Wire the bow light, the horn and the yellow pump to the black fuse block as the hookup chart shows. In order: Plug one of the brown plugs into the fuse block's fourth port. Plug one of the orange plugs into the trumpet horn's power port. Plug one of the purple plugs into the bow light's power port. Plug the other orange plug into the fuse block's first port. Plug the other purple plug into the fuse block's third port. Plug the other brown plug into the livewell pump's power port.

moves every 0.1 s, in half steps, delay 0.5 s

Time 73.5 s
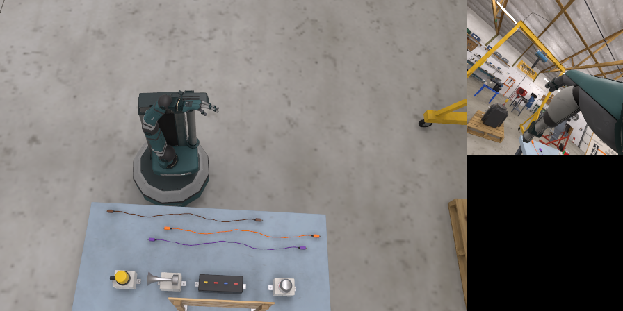C565 R501974527583554485551416479096t515488623i521606624m504606625e414999545

hold
R500498500
R500494500e500494500
R500486500e498486500
R500480500e498478500
R500474500e498474500
R500468500e498466500
R500460500e498460500
R500456500e502456500
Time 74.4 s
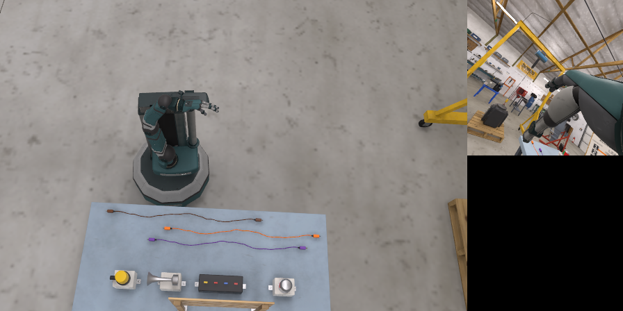C565 R501973527583554485551416479096t515488623i521606624m504606625e414999545

R500450500e512456496
R500448500e520454495
R500452500e514456496
R498456500e502458500
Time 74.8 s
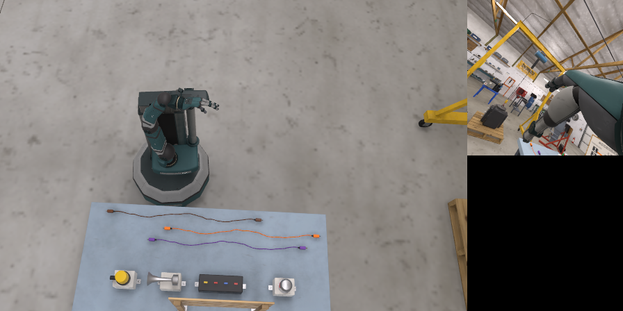C565 R501966527583554485551416479096t515488623i521606624m504606625e414999545

R500456500e502458500
R500456500e502458500
R500462500e494460501
R500460500e496460501
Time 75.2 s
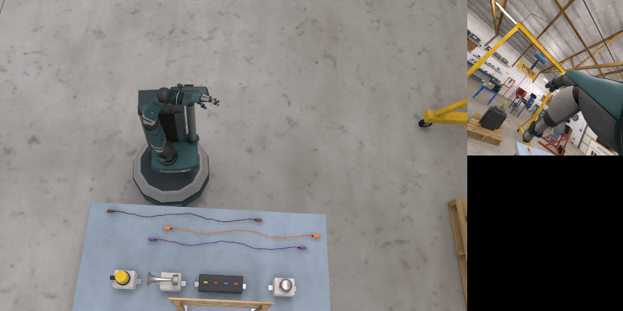C565 R501955527583554485551416479096t515488623i521606624m504606625e417999544

R500456500e502458500
R502458500e498458500
R500458500e498458500
R498458500e498458500
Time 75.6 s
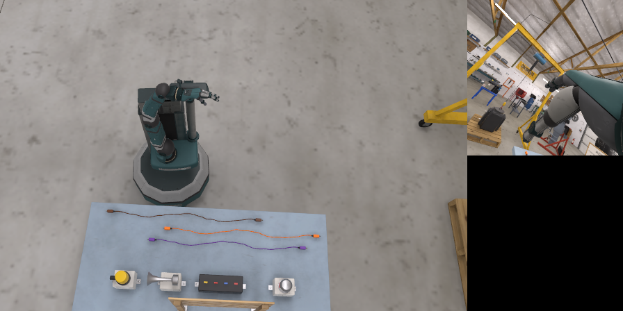C565 R501946527583554485551416479096t515488623i521606624m504606625e417999544

R500460500e496458501
R500458500e500458500
R500456500e502458500
R500458500e498458500
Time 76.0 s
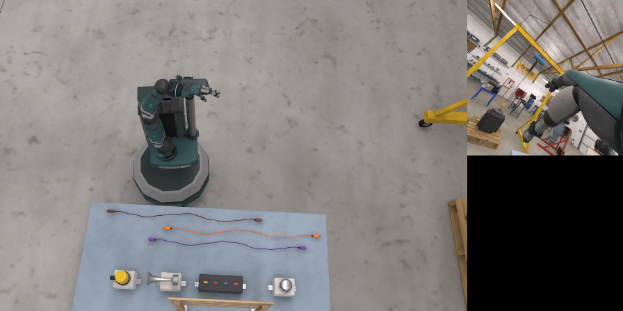C565 R501937527583554485551416479096t515488623i521606624m504606625e417999544

R500456500e502458500
R500456500e500458500
R500460500e494458501
R498458500e500458500
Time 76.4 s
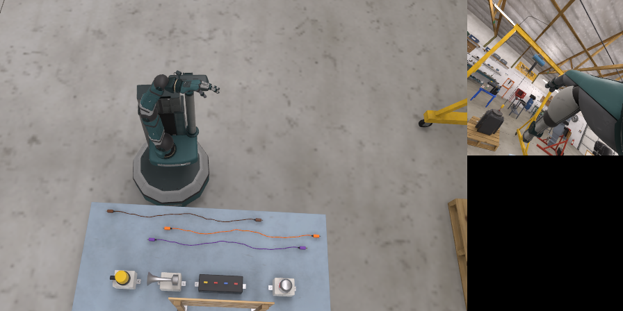C565 R501928527583554485551416479096t515488623i521606624m504606625e417999544

R500456500e502458500
R502460500e496458501
R498458500e498458500
R498458500e498458500
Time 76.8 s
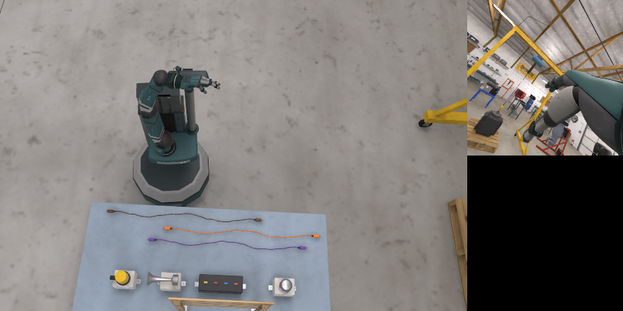C565 R501919527583554485551416479096t515488623i521606624m504606625e417999544

R502458500e500458500
R500456500e502458500
R500456500e502458500
R500458500e498458500
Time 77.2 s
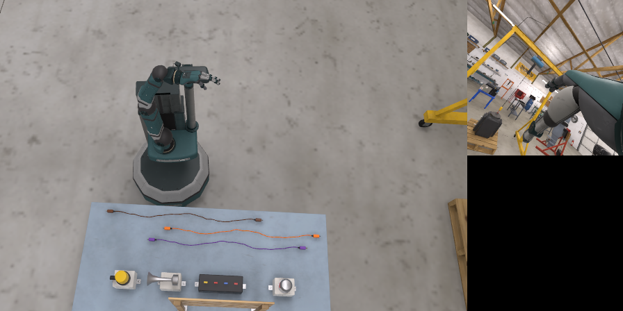C565 R501909527583554485551416479096t515488623i521606624m504606625e417991544

R500460500e496458501
R498458500e500458500
R500460500e498460500
R500460500e498460500
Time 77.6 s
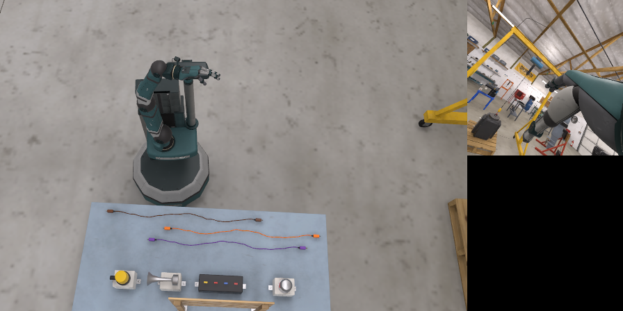C565 R501900527583554485551416479096t515488623i521606624m504606625e417981544

R500458500e500458500
R500458500e498458500
R500458500e500458500
R498458500e500458500
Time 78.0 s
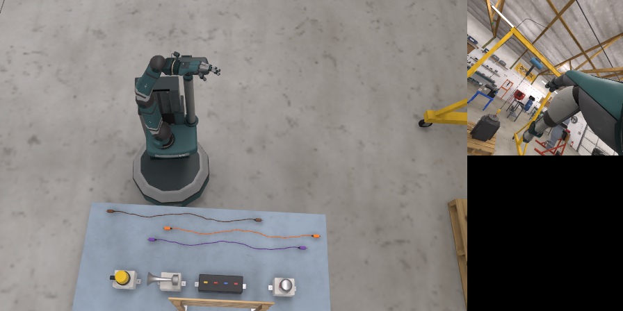C565 R501892527583554485551416479096t515488623i521606624m504606625e417973544

R500462500e492460501
R500468500e480462505
R500476500e480468505
R498482500e490480503
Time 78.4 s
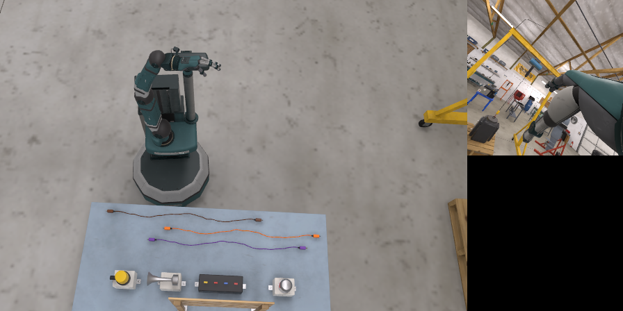C565 R501883527583554485551416479096t515488623i521606624m504606625e417964544

R500488500e500490500
hold
hold
hold
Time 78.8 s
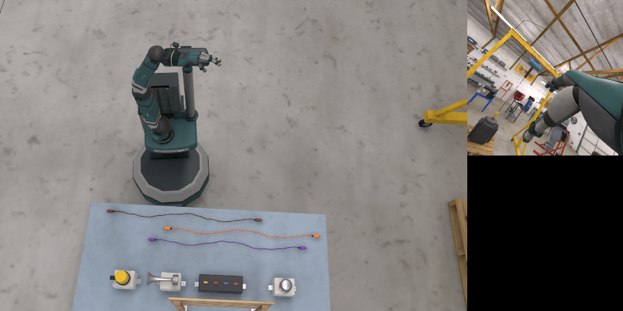C565 R501876527583554485551416479096t515488623i521606624m504606625e414956545

R500496500
R500490500e500490500
R500480500e498478500
R500470500e496468501
R500462500e500462500
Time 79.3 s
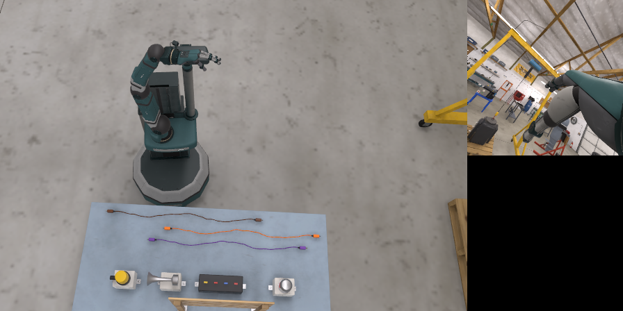C565 R501874527583554485551416479096t515488623i521606624m504606625e414954545

R500452500e510456497
R500444500e524452495
R500450500e514454496
R500458500e500458500
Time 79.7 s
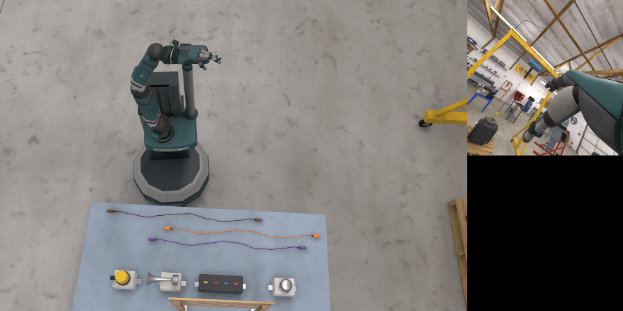C565 R501871527583554485551416479096t515488623i521606624m504606625e414950545

R498458500e498460500
R500458500e502458500
R502456500e504458499
R500458500e498458500
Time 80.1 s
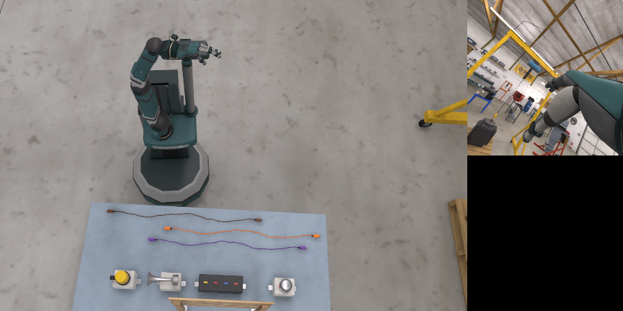C565 R501861527583554485551416479096t515488623i521606624m504606625e417941544

R498458500e498458500
R498460500e496458501
R502458500e500458500
R502456500e502458500
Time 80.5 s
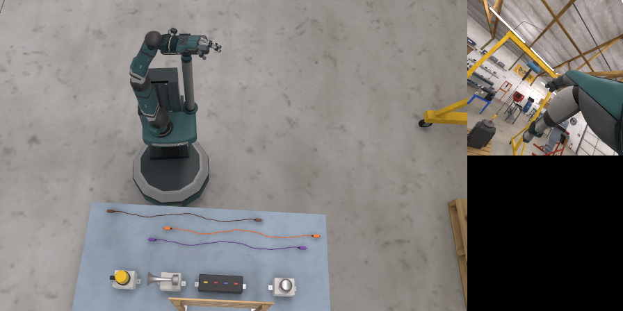C565 R501852527583554485551416479096t515488623i521606624m504606625e417932544

R500456500e502458500
R498456500e502458500
R500458500e500458500
R500460500e496458501
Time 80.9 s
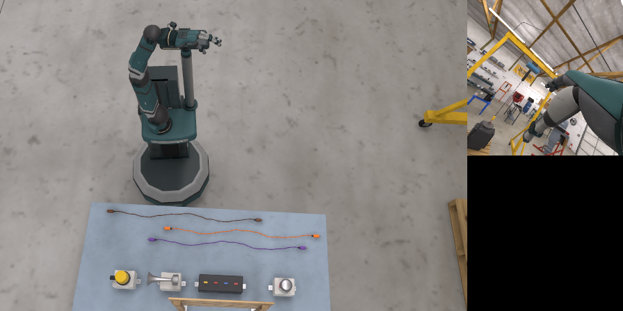C565 R501843527583554485551416479096t515488623i521606624m504606625e417923544

R500460500e496458501
R498458500e498458500
R500458500e498458500
R500458500e498458500
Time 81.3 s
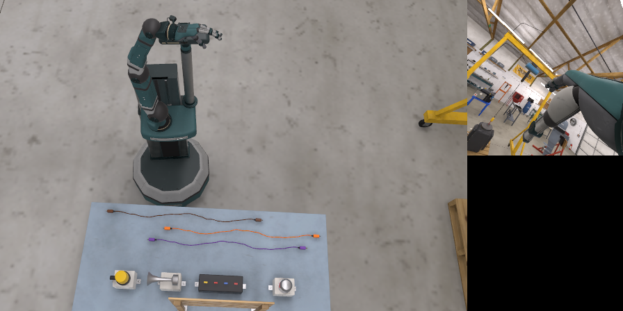C565 R501833527583554485551416479096t515488623i521606624m504606625e417913544

R500462500e494460501
R500468500e482462504
R500478500e480470505
R498488500e488484504
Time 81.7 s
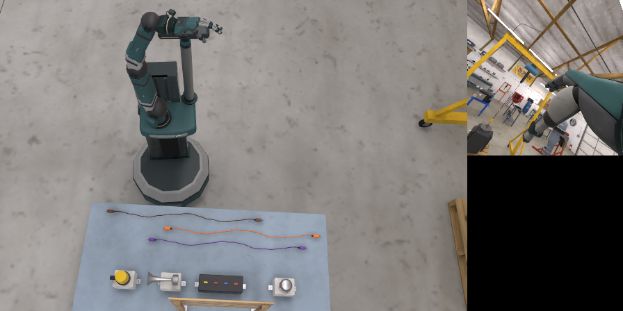C565 R501825527583554485551416479096t515488623i521606624m504606625e417904544

hold
hold
hold
hold
